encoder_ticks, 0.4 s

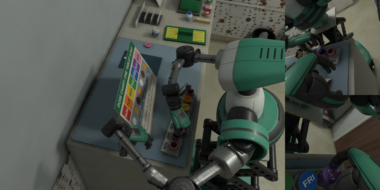R joints 83 18 -72 113 101 -80 -52, 299 98 84, 8 8 -99, -78 62 -1, 38, tips 15 21 124, 23 73 125, 6 74 125, -11 43 56, -22 42 51. L joints 97 55 -75 89 123 -113 -105, 452 250 122, -1 0 -100, 86 51 -1, 50, tips 15 -14 124, 24 -79 125, 6 -79 125, -10 -40 66, -22 -39 59. Torso joints 167. Base. Camera 335 755 1172, 13 -59 -79, -97 -25 2
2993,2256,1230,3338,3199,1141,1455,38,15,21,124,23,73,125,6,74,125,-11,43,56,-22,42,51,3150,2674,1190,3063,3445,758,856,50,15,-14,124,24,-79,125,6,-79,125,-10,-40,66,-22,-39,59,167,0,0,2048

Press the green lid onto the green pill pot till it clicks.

2981,2260,1221,3338,3185,1150,1445,22,15,31,122,22,68,124,7,69,123,-11,43,56,-22,42,52,3150,2674,1190,3063,3445,758,856,50,15,-14,124,24,-79,125,6,-79,125,-10,-40,66,-21,-39,59,167,0,0,2048
